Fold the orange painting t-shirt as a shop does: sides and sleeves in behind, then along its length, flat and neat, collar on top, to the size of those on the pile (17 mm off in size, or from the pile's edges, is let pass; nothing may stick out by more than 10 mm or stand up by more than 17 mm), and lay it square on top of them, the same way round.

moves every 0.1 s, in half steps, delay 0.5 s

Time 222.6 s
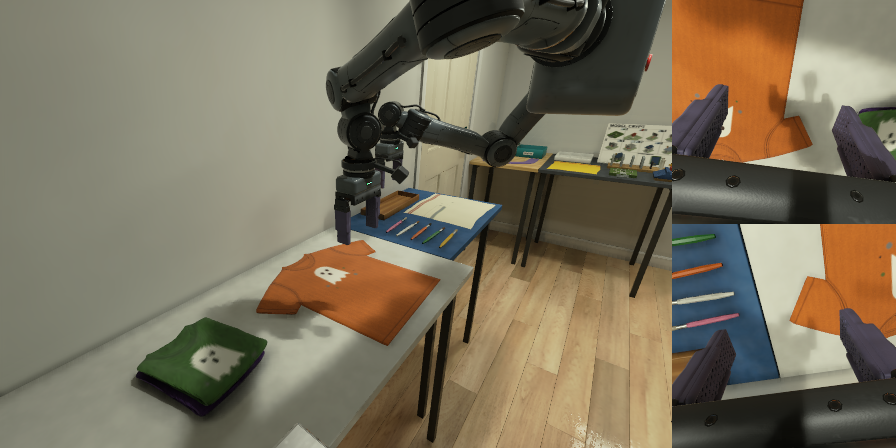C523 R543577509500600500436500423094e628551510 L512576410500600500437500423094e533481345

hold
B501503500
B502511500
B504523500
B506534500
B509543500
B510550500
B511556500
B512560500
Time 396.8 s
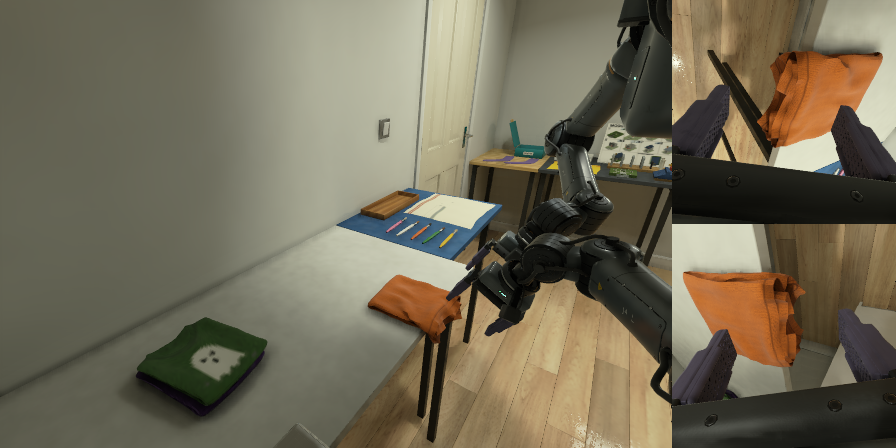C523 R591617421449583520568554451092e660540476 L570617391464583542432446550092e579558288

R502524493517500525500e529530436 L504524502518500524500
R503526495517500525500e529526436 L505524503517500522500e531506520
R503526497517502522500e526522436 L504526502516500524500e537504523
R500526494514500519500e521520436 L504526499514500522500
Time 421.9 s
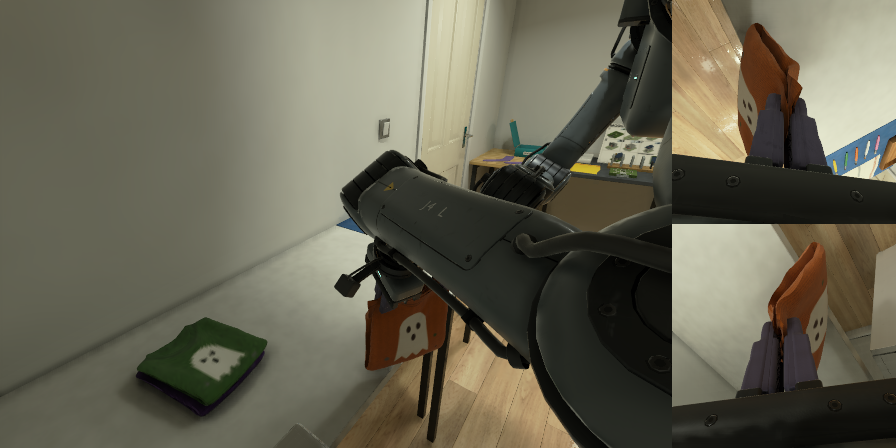C523 R549588379472591531536540416009e619554432 L521591369497590543464459584009e531521265

Re500498500 L500498500500502500500
hold
hold
hold
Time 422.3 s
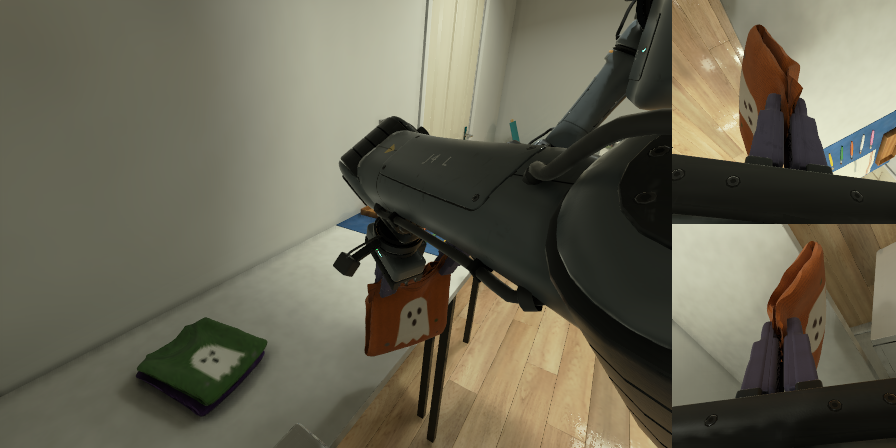C523 R548579379472591531536540416009e618545432 L520582369497590543464459584009e530512265

hold
hold
hold
B502500501
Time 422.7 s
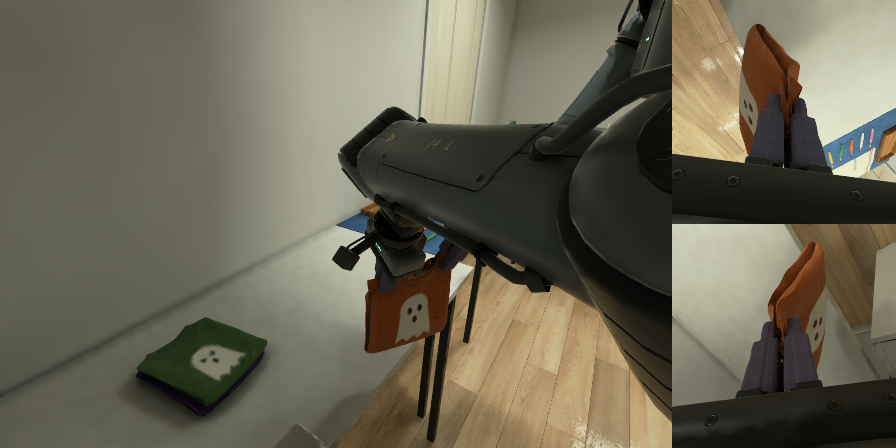C523 R548578379472591531536540416009e619543432 L520581368497590543465459584009e531511265

B507499506
B516497515
B525495524
B534493532
B542492539
B548491545
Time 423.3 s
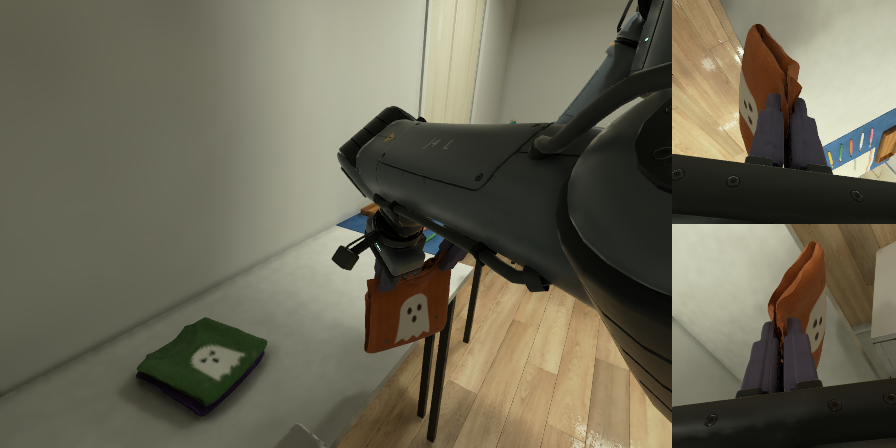C523 R548578379472591531536540416009e618543433 L520581368497590543464459584009e531511265

B554490551
B559490555
B563490559
B565490561
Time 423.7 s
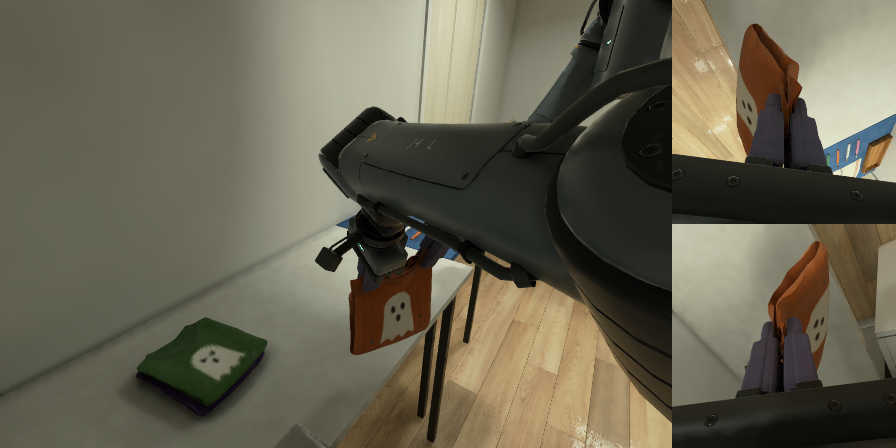C523 R538578382469591529543541419009e606543440 L511581369494590543458459581009e530510266

B565489562
B565489562
B564490560
B561490557
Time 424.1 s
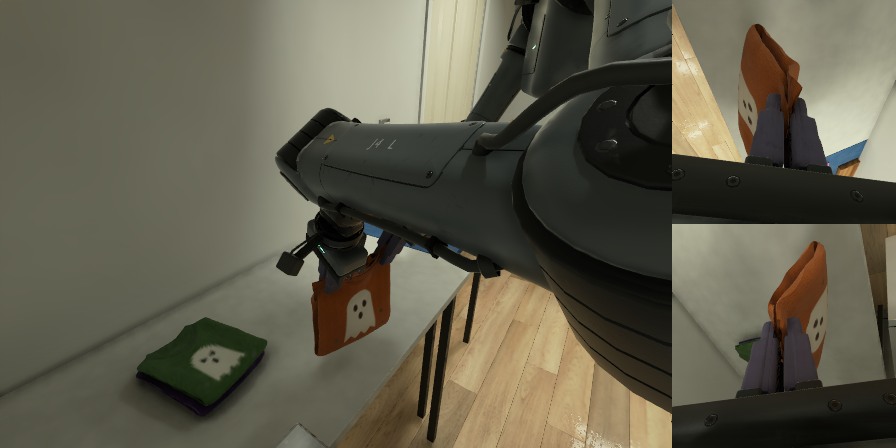C523 R518578386465591524556541428009e577543453 L493581369487590541445459573009e529510270

B557490554
B552491549
B546492543
B538493536
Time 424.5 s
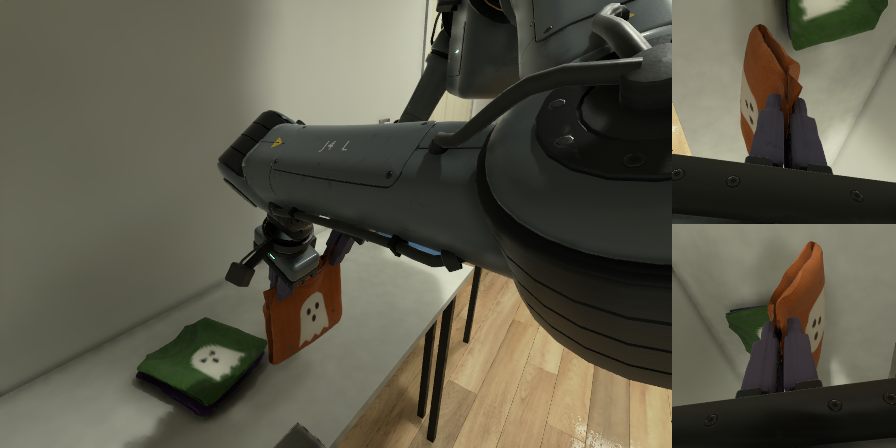C523 R494578385461591516569541440009e539543463 L473581364479590538432459561009e528510274

L503500500 B530494528
L503500500499498499500 B521496520
B512497512
hold
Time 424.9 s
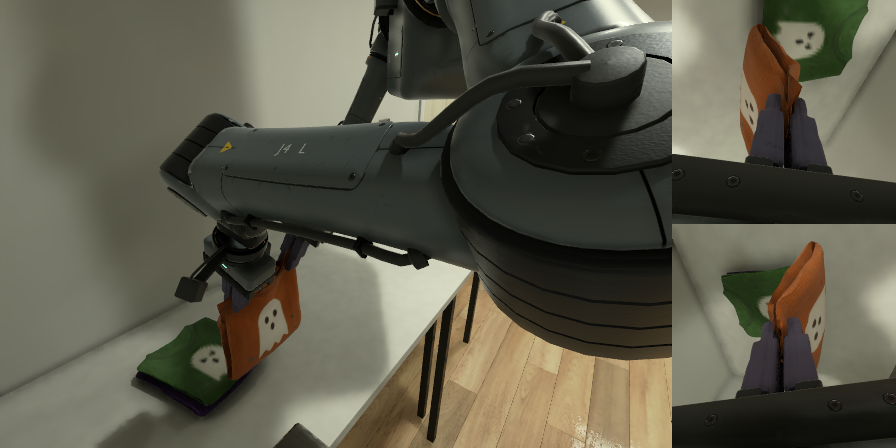C523 R474578381459591510577541452009e505543465 L457581357473590534423459549009e525510277

hold
hold
hold
hold
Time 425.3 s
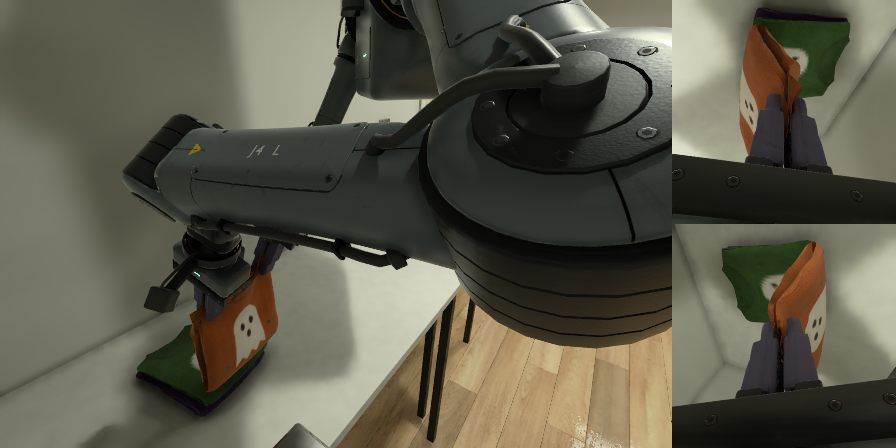C523 R464578378458591506581541458009e486543464 L449580352471591531419460543009e523511279

hold
hold
hold
hold
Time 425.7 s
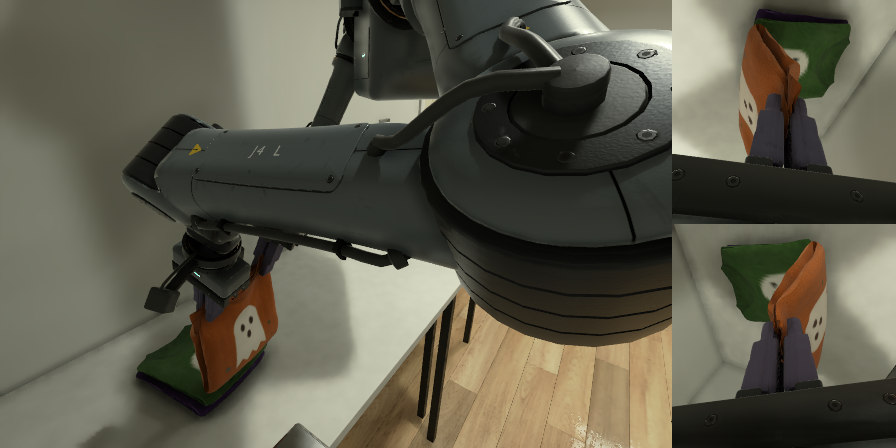C523 R465578378458591506581540458009e485543464 L450581352471591531419460542009e523511279

hold
hold
hold
hold
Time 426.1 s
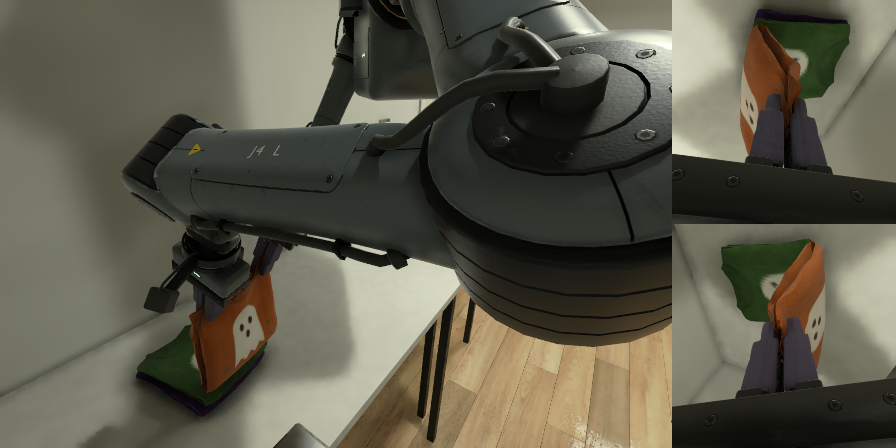C523 R465578378458591506581540458009e485543464 L449581352471591531419460542009e523511279

hold
hold
Re513506499
Re524510497
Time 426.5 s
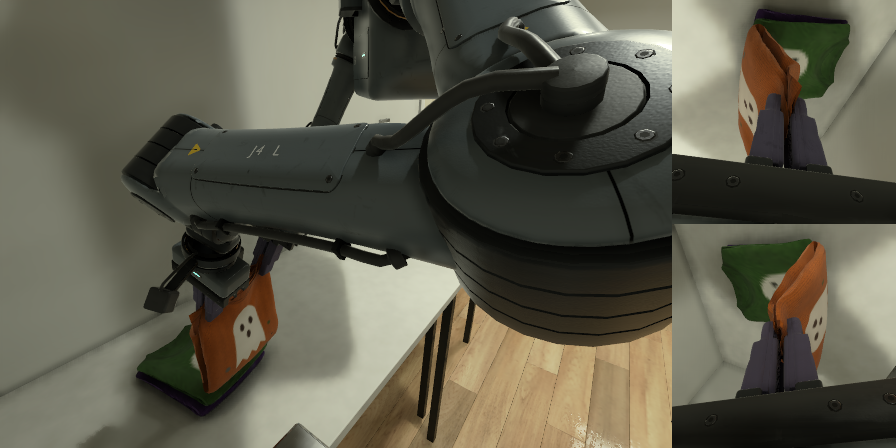C523 R464578378458591506581540458009e485543464 L449581352471591531419460542009e523511279

Re527512494
Re529512493
Re529510490
Re528508489
Re528508486
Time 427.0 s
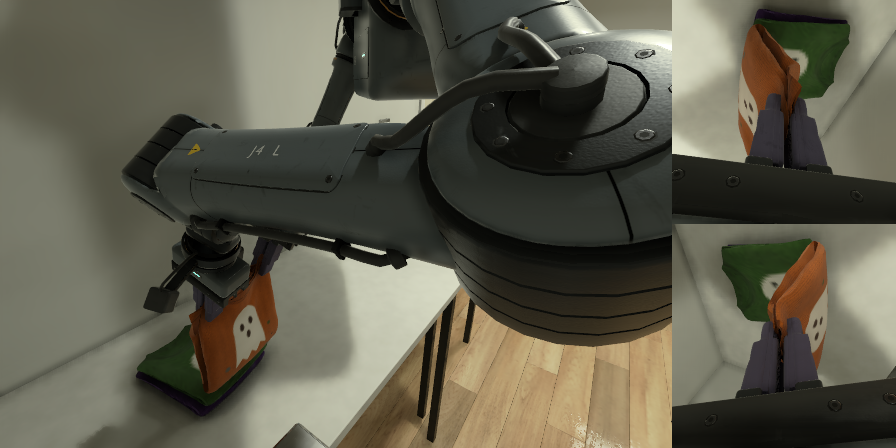C523 R464578378458591506581541458009e486544464 L449581352471591531419460542009e523511279

Re529506485
R501504499 L501504499
R501510499e509502495 L503510497
R500514500 L503514497
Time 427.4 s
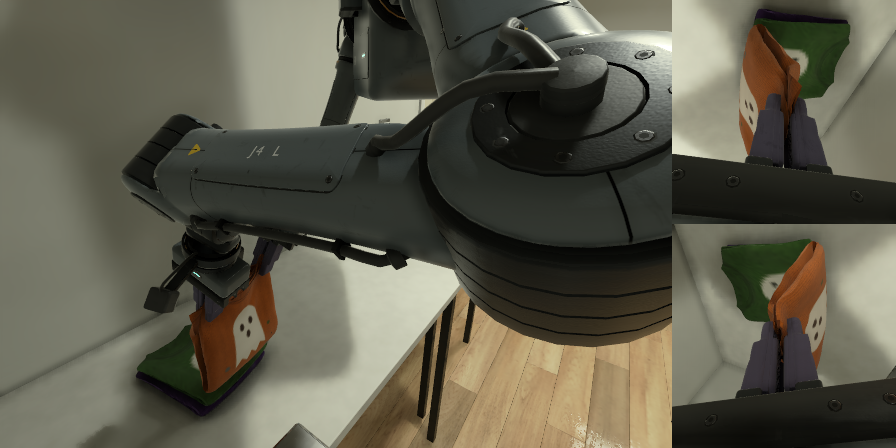C523 R464578378458591506581540458009e492546463 L449581352471591531419460542009e523511279

R501516499500500497500 L502516496499500499500
R500516497 L500516497
R500516497499500499500 L499516499499498499500
R500514497 L501516499
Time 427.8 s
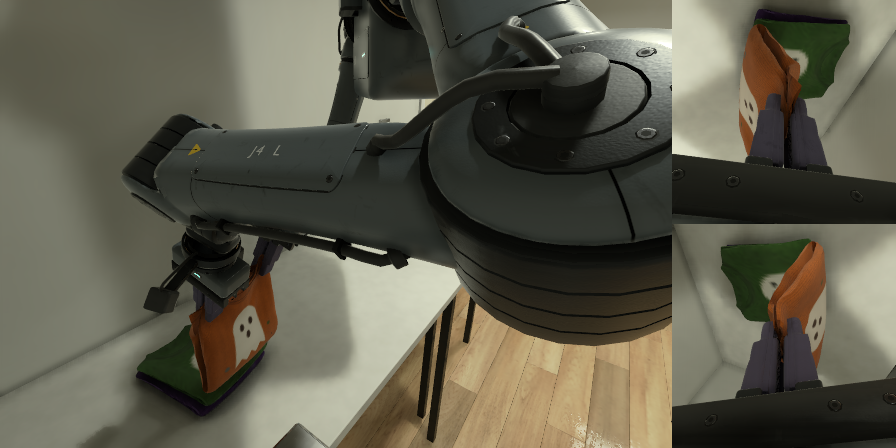C523 R465578378458591506581540458009e497547460 L450581352471591531419460542009e523511279

R499514499499498499500 L500514497
R499514499 L500514497500500497500
R499514499499500499500 L499514499
R497514500 L496512498499498499500
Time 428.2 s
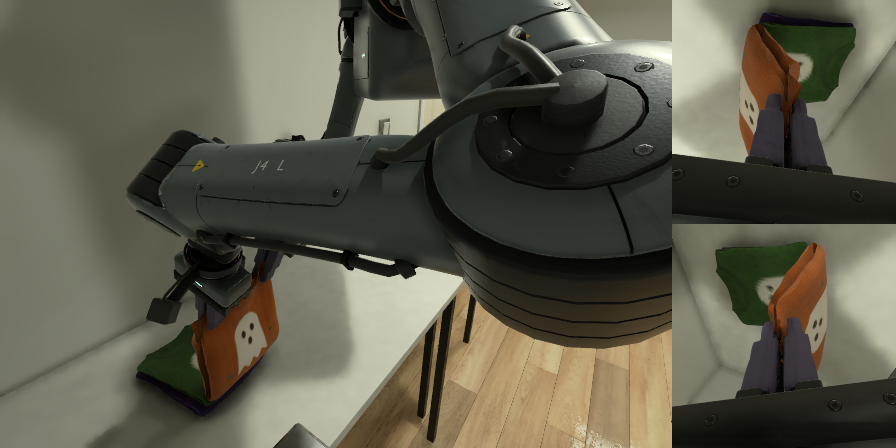C523 R465582378459591506582540458009e497548460 L450584352472591530419460543009e524512280

R496512498497500497500 L496512498497498497500
R493510501497500494500 L493510501497500494500
R488510505497500494500 L490510504497500494500
R483510508 L485510508497500494500
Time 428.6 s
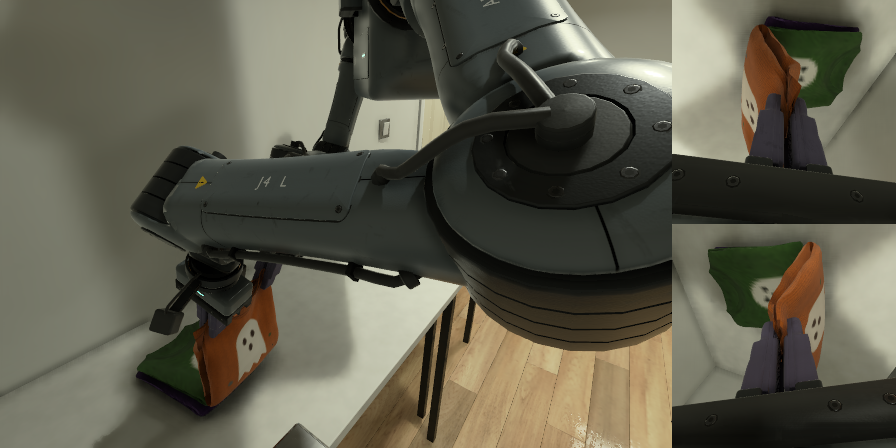C523 R465585377460591505582539458009e496547460 L450588351473591530418462542009e524513281

R477508513499500496500 L481508512
R471508515497500494500 L475508514497500497500
R469510517496500496500 L472510514496500496500
R466508519496500496500 L469508517496500493500
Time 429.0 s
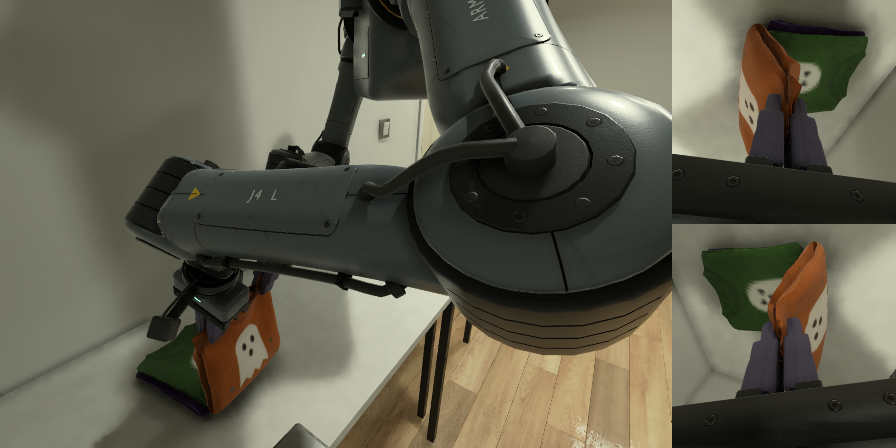C523 R463588377462592504583536457009e496547461 L449590351475592529417464543009e522516282

R463508519497500494500 L469508517496500493500
R465512518497500494500 L469510517497498494500
R468514518497500494500 L472514517497498494500
R469514517496500493500 L474516515495500491500e451502523
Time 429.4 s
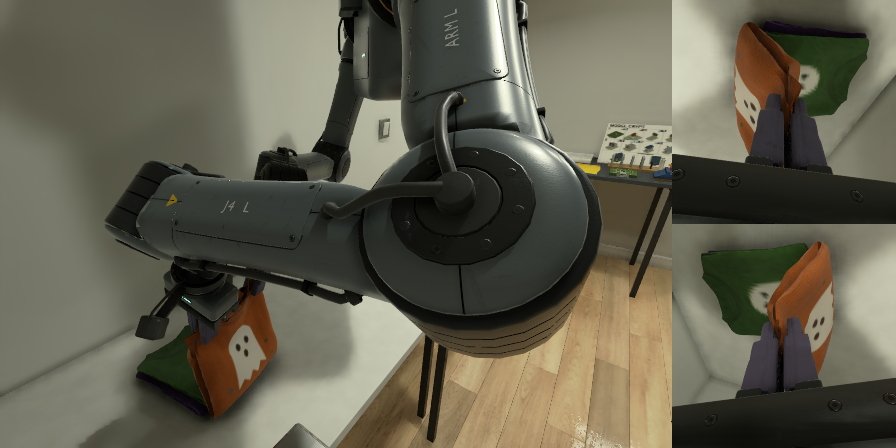C523 R459590380466594502584532457009e496548463 L445593353478594527416468543009e517521287

R469518517494500490500 L472518514494500490500e438492521
R468522515494498490500 L470518511494500490500e440496526
R471524515494500490500 L472522514495500488500
R471524515495500488500 L474524515494500487500
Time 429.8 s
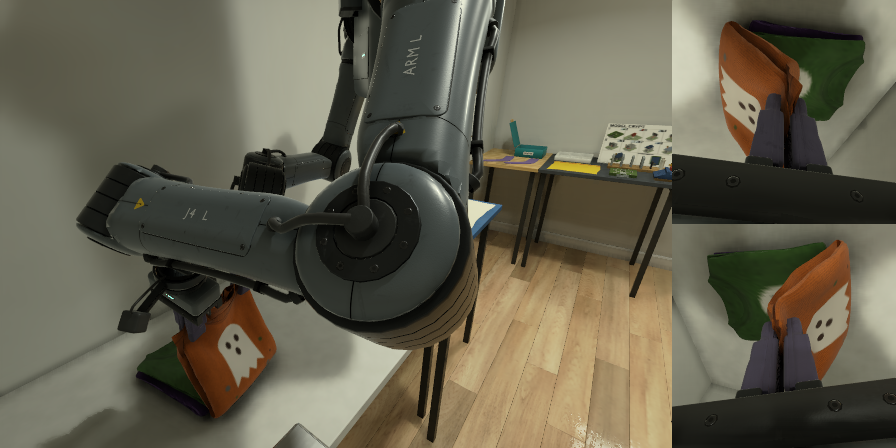C523 R451592384469595500585528456009e496548465 L438595357482595525414472544009e507526293

R471526515495500488500 L474524515494500487500
R472528514494500490500 L474524513494500490500
R475526514494500490500 L475524511494500490500
R477524513494500490500 L478524512494500490500
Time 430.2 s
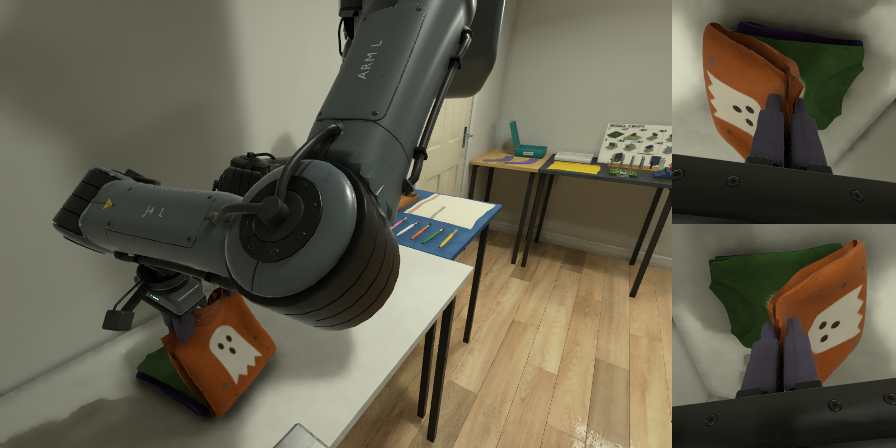C523 R444596388476597496587520455009e498549466 L431599360489597521413480545009e495526299

R477524510494500490500 L480522510494500490500
R480524510495500488500 L481520509495500488500
R483522508495500488500 L484520509494500487500
R484522509495500488500 L485520508492498488500
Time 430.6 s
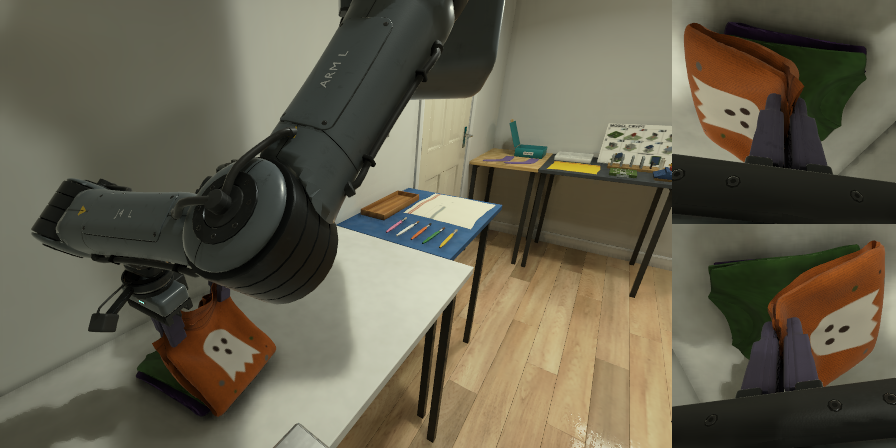C523 R437602391485599492589510455009e498548464 L426604363498599517411491545009e485527309

R487522509494500490500 L485520508494500490500
R487520506494500490500 L487520506494500490500
R485520508495500488500 L487518506494500490500
R487518506496500490500 L487516506495500491500
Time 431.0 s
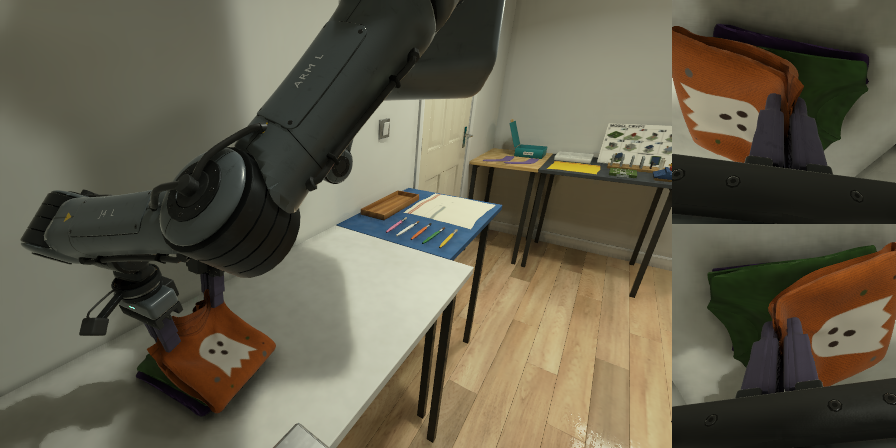C523 R432608394494599488589500454009e496547461 L421610366507599513411500546009e476526318

R488518505495500491500 L488514505495500491500
R491518505495500491500 L491516505495500491500
R491516505496500493500 L491514505495500491500
R490514504496500493500 L479510500496498496500e470468575
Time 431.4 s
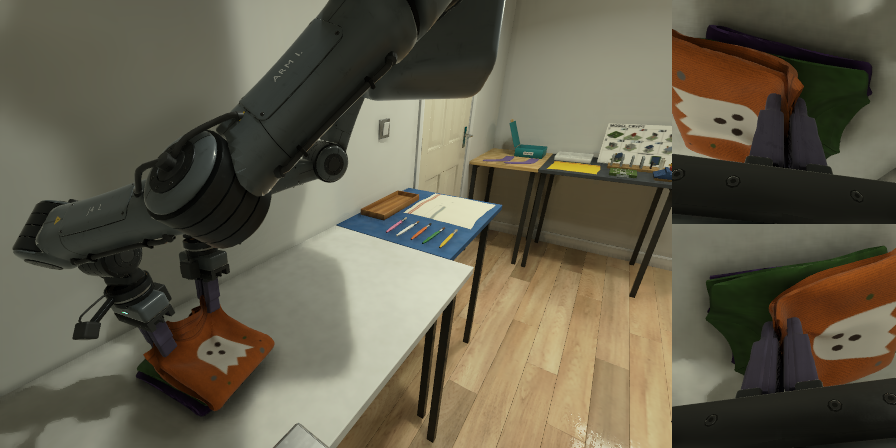C523 R429613395502599483589490455009e493546458 L418614367515598508411510545009e468524329

R491514505496500493500 L477510499496498496500e473464575
R493514504496500493500 L500518508496502493500e487480552
R496516504496500493500 L509520510495504491500e508512509
R497514503496500493500 L501516499495500491500e515524492
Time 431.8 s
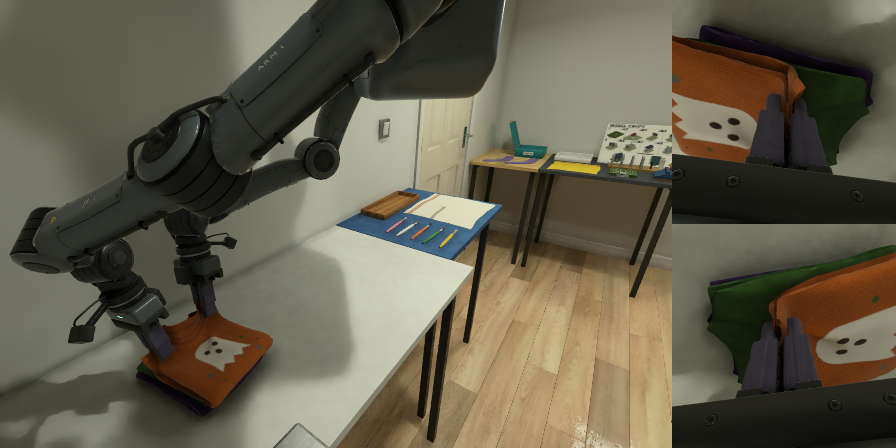C523 R426617397510597479588481455009e488543456 L415618369522597504412518545009e461519341

R496514501496500493500 L497512494495498491500e507510502
R497512503497500494500 L501510499496498493500e501500510
L503508500497500497500
R503502500500500500495
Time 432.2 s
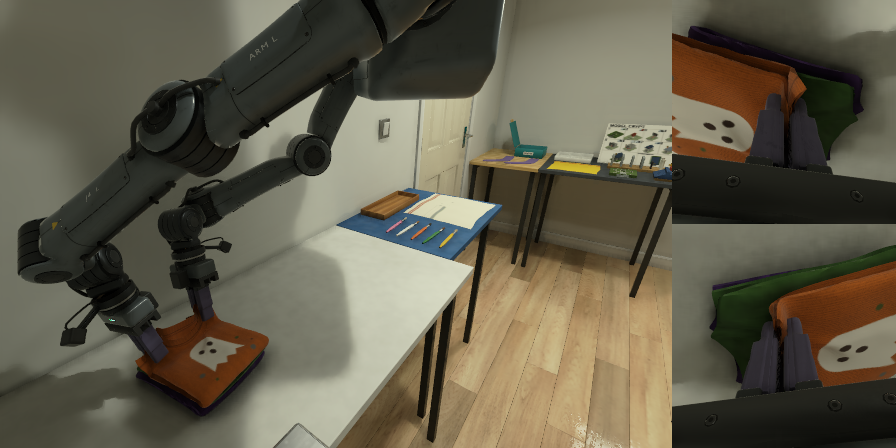C523 R424621397516596477586475456009e483540455 L412621370527596502414524544009e455513356

R501502499500500500495
hold
hold
hold
